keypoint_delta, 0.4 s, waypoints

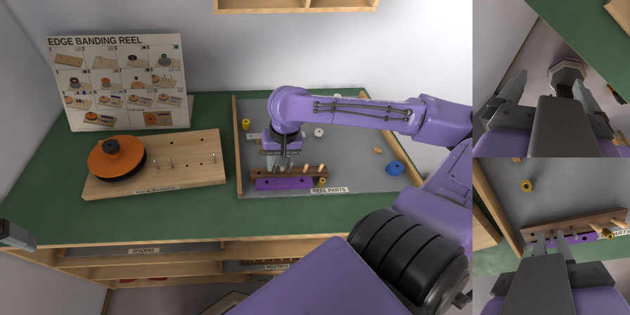R 111 512 371, 0 100 0, 100 0 4, 24. L -433 431 104, 0 100 0, 85 0 52, 94. Base. Head -31 52. Camera 1382, 0 79 61, 100 0 0

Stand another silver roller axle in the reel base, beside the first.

R500501500524500501476500499 L500500500 B500500500 E499500
